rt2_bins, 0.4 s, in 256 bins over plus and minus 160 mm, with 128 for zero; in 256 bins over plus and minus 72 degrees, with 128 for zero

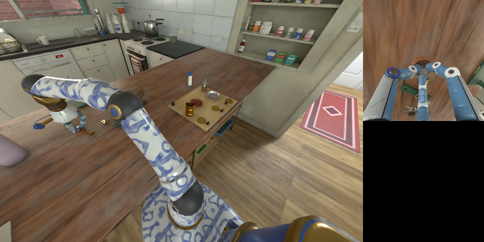R 645 156 99, 21 2 -98, 94 -27 20, 12, tips 0 -13 144, 14 6 146, -13 5 146. Base. Head -46 46. Camera -4 93 556, 48 -50 -72, -72 -69 0

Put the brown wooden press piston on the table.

0 141 163 96 128 128 129 255 128 128 128 128 129 128 129 129 128 128 128 128 128 128
